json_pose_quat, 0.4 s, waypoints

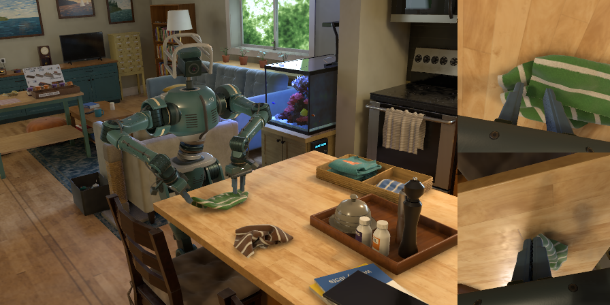R 500 -321 73, 0 50 -86, -100 -1 -1, 2. L 500 -74 41, -5 -1 -100, 5 -100 1, 30. Base. Camera 1942 -1122 843, -77 54 -33, 59 81 -5
{"right": {"position": [0.500, -0.321, 0.073], "rotation": [0.186, -0.687, 0.678, 0.184], "gripper": 0.002}, "left": {"position": [0.500, -0.074, 0.041], "rotation": [0.006, 0.999, 0.025, -0.027], "gripper": 0.030}, "base": [0.000, 0.000, 0.000]}

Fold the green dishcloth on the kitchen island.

{"right": {"position": [0.500, -0.321, 0.072], "gripper": 0.000}, "left": {"position": [0.501, -0.075, 0.025]}}
